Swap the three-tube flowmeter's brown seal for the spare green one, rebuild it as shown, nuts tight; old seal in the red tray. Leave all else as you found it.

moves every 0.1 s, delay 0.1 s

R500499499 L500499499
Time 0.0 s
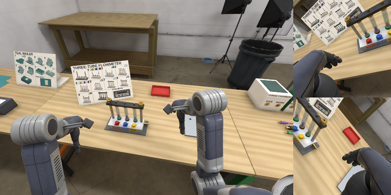C540 R534610345500600500481500598096t515488623i521606624m504606625r487607622l472604602e552627288 L435615327500600500519500402096t515512623i521394624m504394625r487393622l472396602e442629263 E489540

B502502498
B508509492
B516518483
B524526475
B531532469
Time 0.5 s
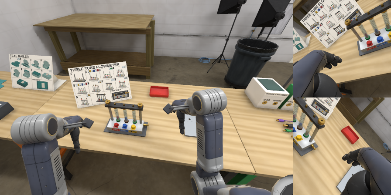C539 R533610346500600500481500598096t515488623i521606624m504606625r487607622l472604602e551627290 L434614328500600500519500402096t515512623i521394624m504394625r487393622l472396602e440629264 E489540

B537538464
B541543459
B544545456
B545546455
B545545455
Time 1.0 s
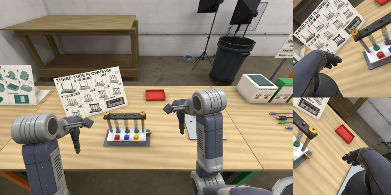C539 R534610345500600500481500598096t515488623i521606624m504606625r487607622l472604602e553627289 L435615327500600500519500402096t515512623i521394624m504394625r487393622l472396602e442629264 E489540

B543543457
B539540461
B533535466
B527529472
B520522480
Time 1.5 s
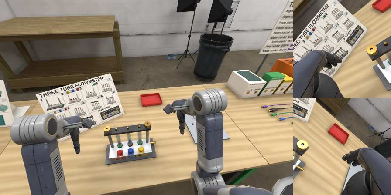C540 R534610344500600499481501598096t515488623i521606624m504606625r487607622l472604602e554627288 L435615327500600500519500402096t515512623i521394624m504394625r487393622l472396602e443629263 E489540

B512513488
L503499498
hold
hold
hold
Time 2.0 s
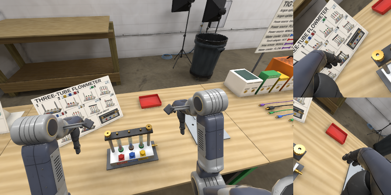C539 R534610345500600500481500598096t515488623i521606624m504606625r487607622l472604602e552627288 L435614327500600500519500402096t515512623i521394624m504394625r487393622l472396602e441629263 E489540

hold
hold
hold
hold
hold
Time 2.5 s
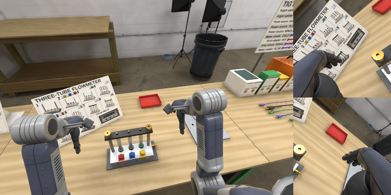C540 R534610345500600500481500598096t515488623i521606624m504606625r487607622l472604602e552627288 L435615327500600500519500402096t515512623i521394624m504394625r487393622l472396602e442629263 E489540

E508507
E526521
E543534
E544535
hold
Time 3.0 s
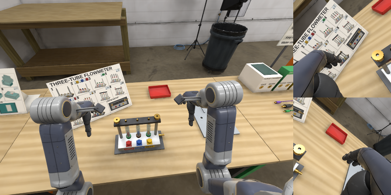C546 R549608341500600500495500600096t515488623i521606624m504606625r487607622l472604602e560625282 L449613337500600500505500400096t515512623i521394624m504394625r487393622l472396602e447627272 E497546

hold
hold
hold
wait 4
Li501500500r500505501
Lm501500500r500528499l501515506
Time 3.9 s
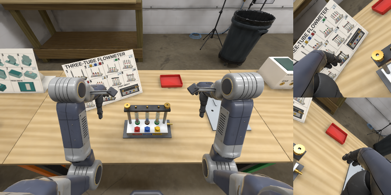C548 R555607339500600500499500600096t515488623i521606624m504606625r487607622l472604602e562624280 L454612340500600500500500400096t515512623i521394624m504394625r487394622l472396602e449626276 E500549

Li502500500m502500500r501560478l505546502
Lr502558452l507563477
Lr504532448l506546454
Lr502507468l503516460
Ll501500482
